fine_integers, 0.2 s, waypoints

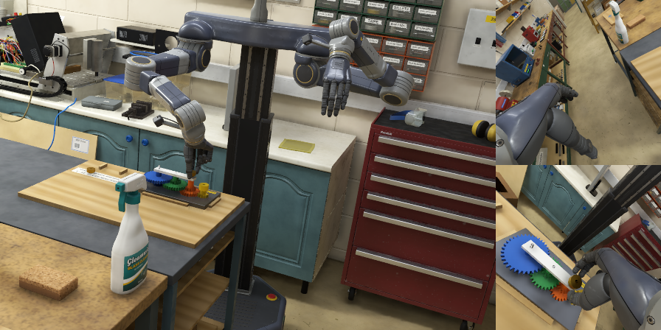R 457 -94 101, 1 1 -100, -100 6 -1, 34, tips 15 23 125, 24 71 126, 7 71 125, -10 40 66, -22 39 59. L 448 278 360, 0 0 -100, -100 0 0, 96, tips 15 12 123, 21 -106 124, 4 -106 125, -13 -107 122, -28 -104 102. Base. Camera 2034 262 724, -93 -11 -34, -16 98 11
45678,-9412,10101,-21509,22743,31,3350,1464,2253,12476,2420,7089,12551,656,7116,12530,-981,4036,6564,-2170,3940,5922,44756,27754,36012,22199,-22211,-18,9600,1507,1201,12308,2107,-10566,12423,401,-10620,12530,-1251,-10691,12154,-2811,-10437,10222,0,0,0

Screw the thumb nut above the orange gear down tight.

45750,-9423,10154,-23825,20448,-35,3389,1448,2261,12481,2418,7094,12549,658,7122,12526,-982,4045,6527,-2151,3943,5931,44749,27757,36001,22203,-22219,-12,9600,1507,1201,12308,2107,-10566,12423,401,-10620,12530,-1251,-10691,12154,-2811,-10437,10222,4,-6,-2
